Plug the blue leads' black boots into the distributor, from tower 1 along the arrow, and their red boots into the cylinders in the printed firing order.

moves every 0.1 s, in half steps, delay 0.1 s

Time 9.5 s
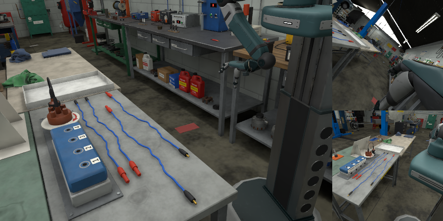C527 R580611561469588537452453574096t515488623i521606624m504606625e576515573

hold
B500500497
B500500490
B500500479
B500500467
B500500457
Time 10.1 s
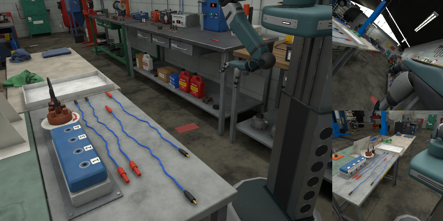C527 R582611563471588538455453576096t515488623i521606624m504606625e578515575

B500500449
B500500442
R502500502 B500500435
B500500429
B500500425
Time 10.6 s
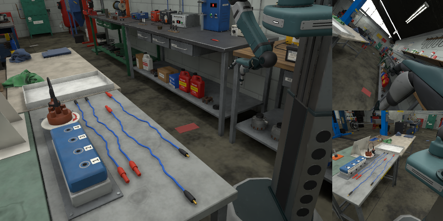C527 R593611573479588543470453583096t515488623i521606624m504606625e593515586

R500500500500500500500 B500500422
B500500421
B500500421
B500500422
B500500424
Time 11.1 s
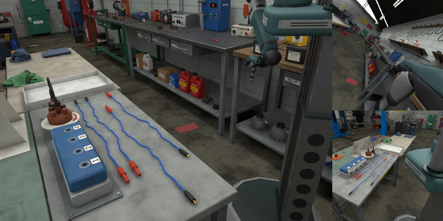C527 R616611585494588547498453588096t515488623i521606624m504606625e617515596

B500500429
B500500435
B500500442
B500500450
B500500459
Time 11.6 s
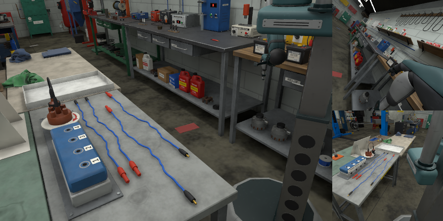C527 R636611588505588547520453586096t515488623i521606624m504606625e640515599

B500500468
R499500498 B500500478
B500500489
B502500498
B508500501
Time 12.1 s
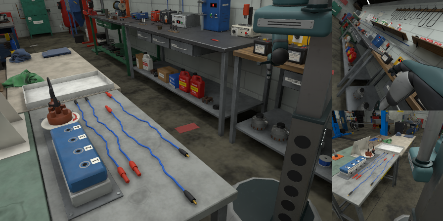C527 R643611588509588547527453584096t515488623i521606624m504606625e650515599

R499500501 B517500501
B525500500
B533500500
R499500501500500500500 B540500500
B547500500
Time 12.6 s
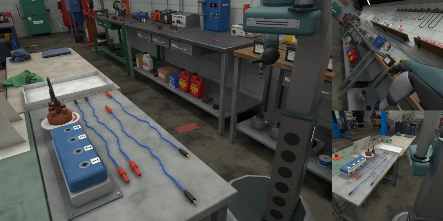C527 R634611594509588547527453584096t515488623i521606624m504606625e642515605

B552500500
B558500500
B563500500
B566500500
B568500500
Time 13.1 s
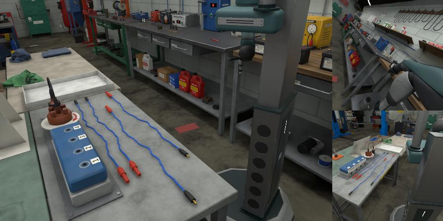C527 R608611615509588547527453584096t515488623i521606624m504606625e618515623

B570500500
B571500499
B571500499
B569500500
B566500500
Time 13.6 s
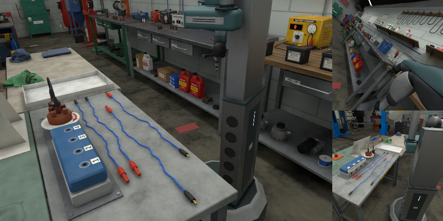C527 R578611639509588547527453584096t515488623i521606624m504606625e589515647

B563500500
B559500500
B554500500
B549500500
B542500500
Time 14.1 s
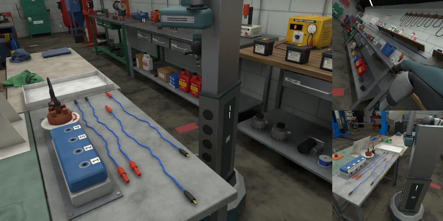C527 R553611659509588547527453584096t515488623i521606624m504606625e562515668

B535500500
B527500500
B519500500
B510500500
B503500501
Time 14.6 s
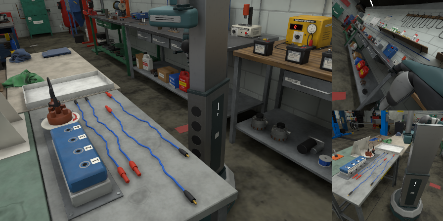C527 R541611669509588547527453584096t515488623i521606624m504606625e549515679

B500500507
B500500518
B500500530
B500500539
B500500548
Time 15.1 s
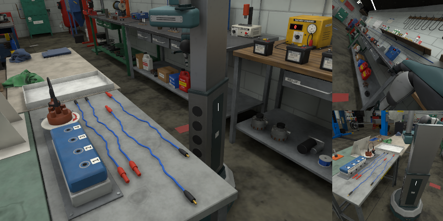C527 R536611669506588547522453585096t515488623i521606624m504606625e544515680

R499500498 B500500556
B500500564
B500500569
B500500574
B500500577
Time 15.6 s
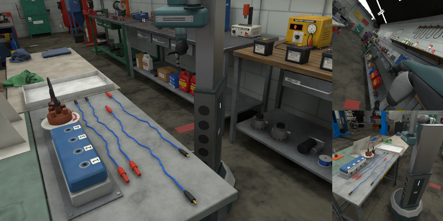C527 R517611666495588547501453588096t515488623i521606624m504606625e524515679

B500500579
B500500579
B500500579
B500500576
B500500572
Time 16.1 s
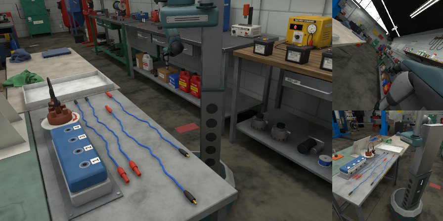C527 R496611657481588544475453585096t515488623i521606624m504606625e498515671

B500500566
B500500559
B500500552
B500500543
B500500534
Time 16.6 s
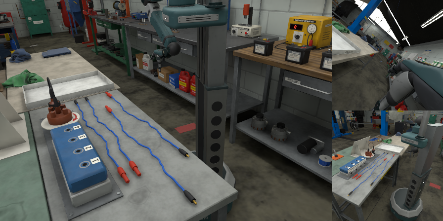C527 R483611646473588539458453577096t515488623i521606624m504606625e480515659

B500500524
R500500502 B500500513
hold
hold
hold
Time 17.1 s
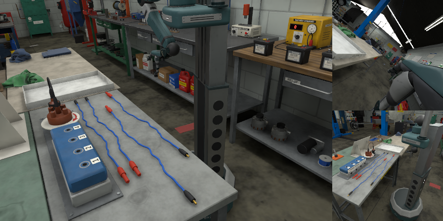C527 R478611642470588537452453574096t515488623i521606624m504606625e475515654

Rm500499500 B500500500
Ri498500500m500488501
Ri496500500m500457488
Ri495500500m501442464
Rm502454454
Ri498500500m502478464
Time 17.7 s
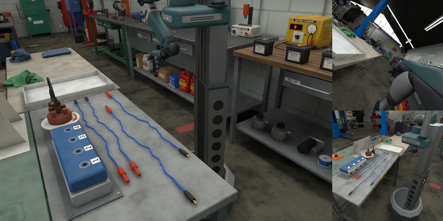C527 R478611642470588537452453574082t515488623i518606624m504565614e475515654

hold
Rm501498493
Rm500500495
R494502497500498500500t500510501i499489501
R479504491498492502500t500512501
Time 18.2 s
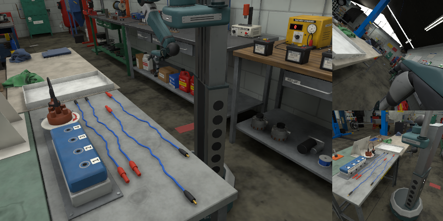C527 R478611642470588537452453574071t515488623i516605624m506543576e475515654

R460506484495486503500t500514501i500487501
R439510477493480505500t500512500i500488500
R422514469491474505500t500513500i500487500
R411514459491472505500t500504500i500499500
R408512452489470505500t500508500i500494500m500500499
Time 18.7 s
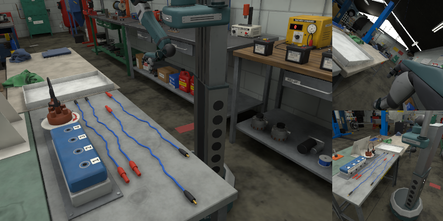C527 R465613637462588527443454568043t515506624i515585625m506544574e463512645

R408512449489472505500t500503500i500496500m500499500
R409510445489474505500t500504500i500495500
R414510439490474503500i500497500
R417508434490474503500t500512499i501488499m500500498
R419506428490476503500t500502500i500497500m500501500
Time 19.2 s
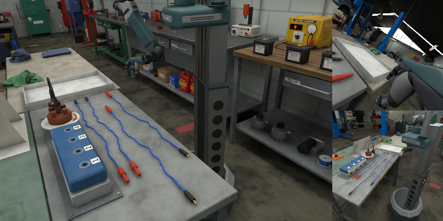C527 R443616624455589510430457557034t515512624i515580625m506543574e448506625

R424502424490476501500i500502500
R431500419490476499500m500500501
R436500414490478501500
R440498409490478501500
R447496408490478499500
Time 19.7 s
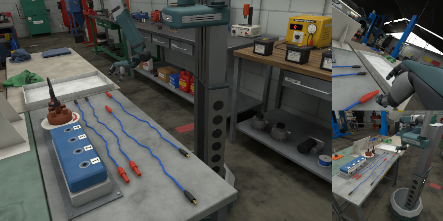C527 R421618601454588490418462542031t515515624i515579625m506544574e440500603

R451494404490478499500
R458494401490480499500
R462492398490480499500
R470492397492480497500
R475490395492480497500
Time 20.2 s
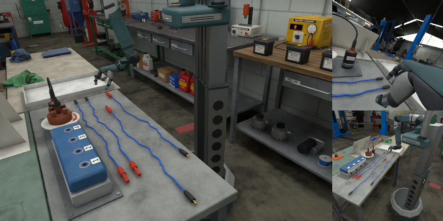C527 R408616574459587473410466529031t515515624i515579625m506543574e438495583

R478488396492480497500
R483486395492480497500
R489484393492482497500
R495482392493482495500
R501482393495482495500
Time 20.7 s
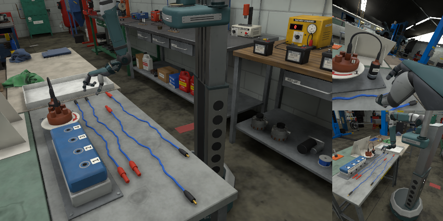C527 R403613549466586462406470515031t515515624i515579625m506543574e441490564

R505480394495482495500
R511480394493482495500
R517476395493482495500
R521476396495482495500
R525476396495482495500
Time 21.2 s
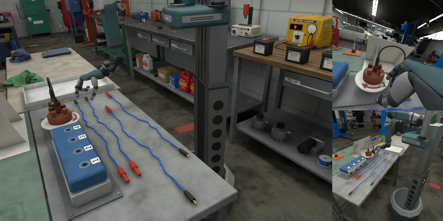C527 R405608517479585452403475500031t515515624i515579625m506543574e448484548

R529476397495484495500
R533476400495484495500
R538476400495484495500
R544478403497484495500
R546478404497484495500
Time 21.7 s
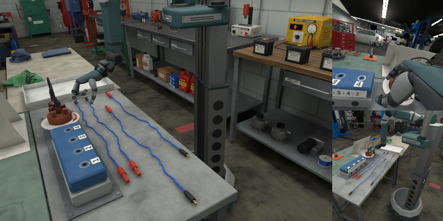C527 R413601490490583446403479486031t515515624i515579625m506543574e458478535

R552480406497484493500
R555480409497486493500
R559480411497486493500
R563482412497484495500
R567484415497484495500
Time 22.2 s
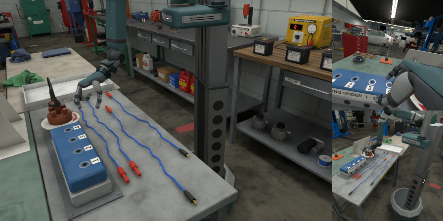C527 R426596467502582443405484473031t515515624i515579625m506543574e469475525

R570484417497486493500
R572484419497486493500
R572486419499486494500
R572486419499486494500
R568488423499486496500
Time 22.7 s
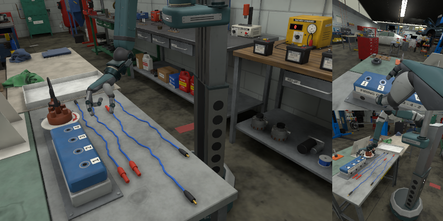C527 R444592444514580442409488461031t515515624i515579625m506543574e481474516

R562496432499488496500
R548506448499492496500
R529514470498496498500
R512514488
R505512497
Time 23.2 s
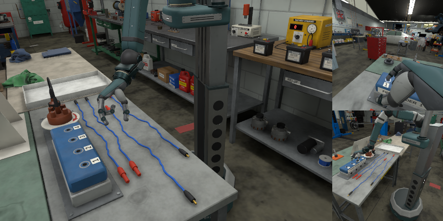C527 R460591427523579444413491452031t515515624i515579625m506543574e489477511

hold
R502502500500500500500
hold
R500500500
hold
hold
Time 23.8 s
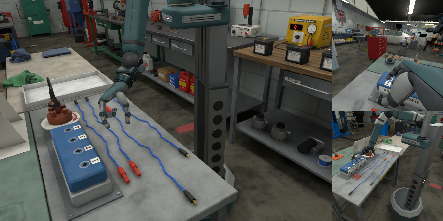C527 R461593426524579443413491451031t515515624i515579625m506543574e489479510

hold
R500506500
R500516500e500516500
R500528502e500528500
R500538502e500538500
R500546500e500546500
R500550500e500550498
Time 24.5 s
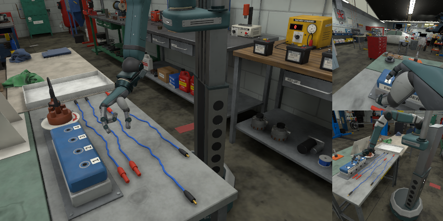C527 R461599426524579443413491451031t515515624i515579625m506543574e489485510

R500544500e500544500
R500540500e500540500
R500536500e500538500
R500538500e500538500
R500538500e500538500
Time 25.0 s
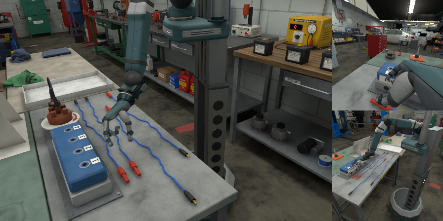C527 R461612426524579443413491451031t515515624i515579625m506543574e489497510

R500536500e500536500
R500532500e500534500
R500532502e500534500
R500536502e500536500
R500536500e500538500
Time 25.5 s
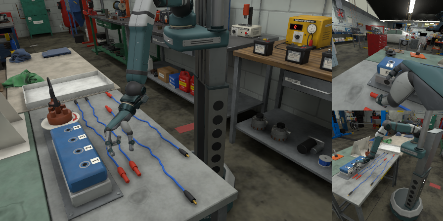C527 R461621426524579443413491451031t515515624i515579625m506543574e489507510

R500540500e500542500
R500544500e500544500
R500540500e500540500
R500534500e500534500
R500524500e500526502
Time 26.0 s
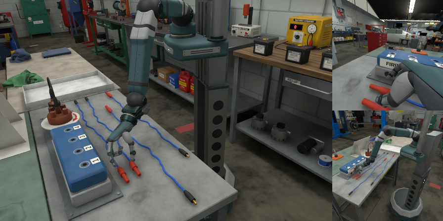C527 R461633426524579443413491451031t515515624i515579625m506543574e489518510

R500514502e502514502
R500504502
hold
hold
hold
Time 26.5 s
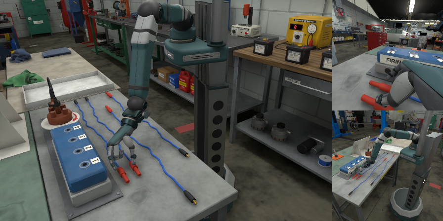C527 R461636426524579443413491451031t516515624i515579625m506543574e489521510

R503490507
R508480513t499499500
R508482517
R508492517
R507496511
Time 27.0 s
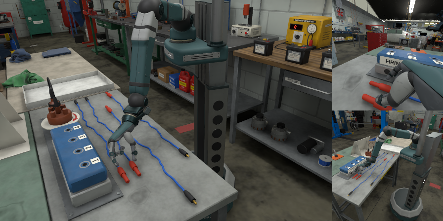C527 R462633428524579443413491451032t515514624i515579625m506543574e489518511

R505500505500500498500
hold
R500500502
hold
hold
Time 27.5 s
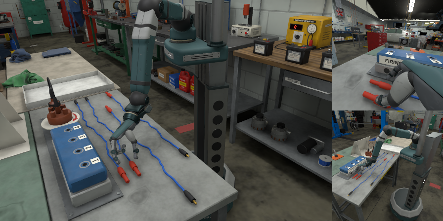C527 R463633430524579443413492451032t515514624i515579625m506543574e490516511

R500500500498500500500
hold
R500500500500500500500
R498500498t500505500i500495500
R491508491
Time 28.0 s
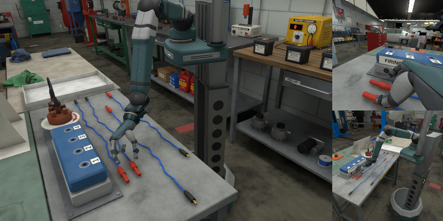C527 R463633430524579443413492452032t515514624i515579625m506543574e490516511

R482518481500502500500t500505500i500495500
R477530477t500504500i500496500
R477536477498502500500
R486532486498502500500t501511498i501489498m500500498
R492524497t500504499i500495499m500501500
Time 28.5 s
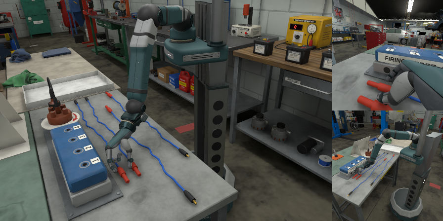C527 R459639424523578442412492453022t515520624i515572625m506543574e488525510

R496514501t501512497i501488497m500500498
R498508502t499496501i499505501m500500501
R500506502t499495501m500500501
Rt498491502i499509502
Rt497491502i499503501
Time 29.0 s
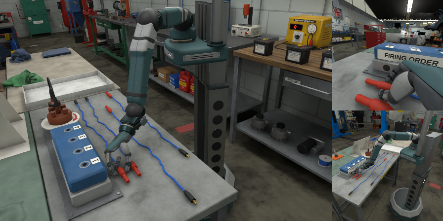C527 R458642424523578442412491453014t517527623i515570625m506543574e488529510

Rt497490502i500501500
Rt496490502
Rt495491501
Rt496501501i500495500
R500504502t497505500
R500502500
Rt498507499i500495500
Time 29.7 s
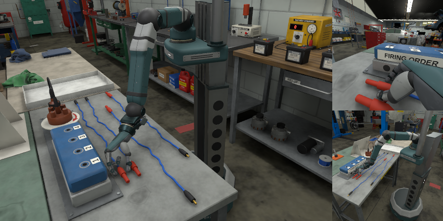C527 R458641424523578442412492453017t518524625i515569625m506544574e488528510

Rt498507499i500495500
Ri500495500
Rt498504500i500495500
Rt498504498i500494498
R498498502t500516495i503483494m500500498
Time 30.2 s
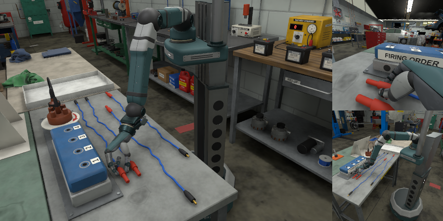C527 R458641424523578442412492453008t517531625i515564626m506544574e488528510

R497486506t501526489i505474488m500500497
R495466509500502500500t501522492i504479492
R492442515502500502500t500513496i502488496m500500497
R493424521503498507500t500510497i502490497m500500497
R499422522506490515500m500500497
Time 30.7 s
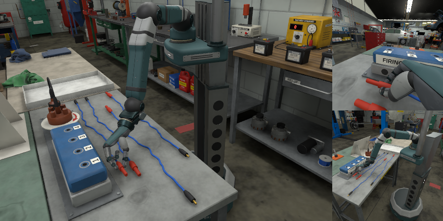C527 R457635426522579442412491454003t517534623i517560625m506544571e487521511

R505432521509482523500t500512496i501488496m500500497
R510450516512478528500t501515495i502485495m500500497
R512464512512478528500t500510497i501490497m500500497
R515472510510478526500m500500497
R515474510510478526500i502490496m500500497
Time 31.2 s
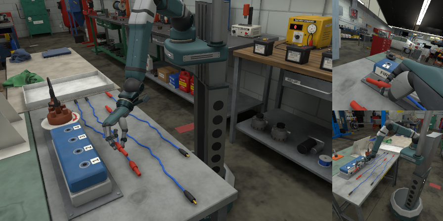C527 R458619432513587452423478440003t517534623i516560625m506544566e489505516

R513474510512478526500
R513474510512478526500
R513476510508480525500m500501499
R511480510507482521500
R507486507506488515500
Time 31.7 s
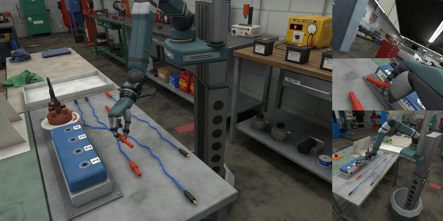C527 R461612435499592462444468424004t517533624i516560624m507544563e492497519

R504492503503494507500
R504498501502498502500
R502500500
hold
hold
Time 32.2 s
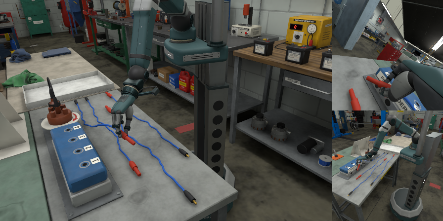C527 R462610436494593465451467420004t517533624i516560624m507545563e493495519

R500496502501496504500
R502492502503492510500
R501488504504488517500
R501484506505486521500
R503480507507484525500
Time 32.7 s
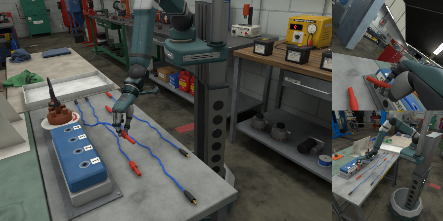C527 R462609436489593466457465417004t517533624i516560624m507545563e494494520

R505480507508482527500
R505480509508480529500
R503478507508480531500
R503480508508482529500
R501480508508482529500
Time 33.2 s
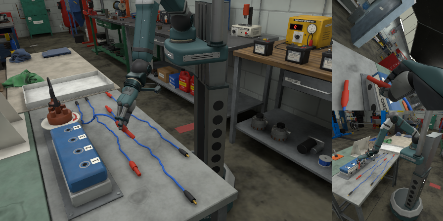C527 R462603438471590469482463409004t518533624i516560624m507545563e496489522

R501480508508482531500
R499482506508482531500
R497484506508482531500
R497484506508484531500
R495484505508484531500
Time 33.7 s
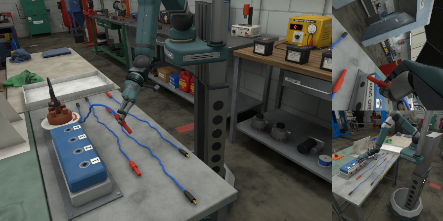C527 R461598440451581468509468406004t518533624i516560624m507545563e497486524

R493484505508484531500
R491486505508486531500
R487488504508486531500
R484488502507486533500
R480488499507486533500
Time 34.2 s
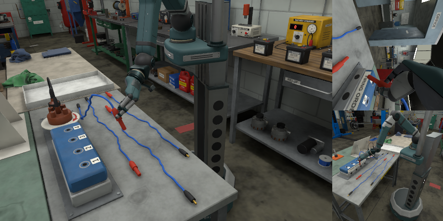C527 R458594441434566465530481407004t518533624i516560624m507545563e498484525

R465492491509490534500
R448494480510492532500
R434500468507498523500
R427506461504502515500
R431506462501504508500t499513496i501489497
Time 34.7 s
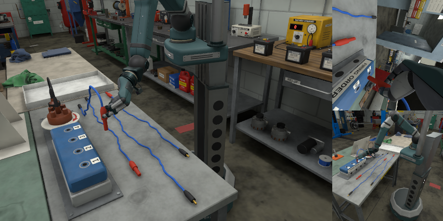C527 R447591437420548463541498409004t519533624i516560624m507545563e494488524

R440506465500506502500t499516494i502486495
R444506468500506500500t500519493i503483494
R446506468500506500500t500520492i504479492
R459506474t499522491i504476490
R474504484500502500500t499525489i504474488
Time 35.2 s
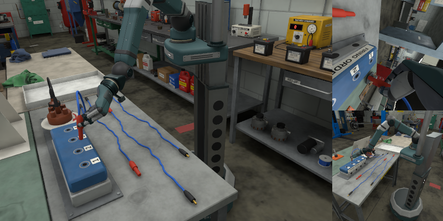C527 R430593427417545467537500407002t520535623i516560625m507545563e488498520

R487500492t499522491i502477490
R492498497t498515494i498485493m500500499
R496500499500500500500t498509497i499491496
hold
hold
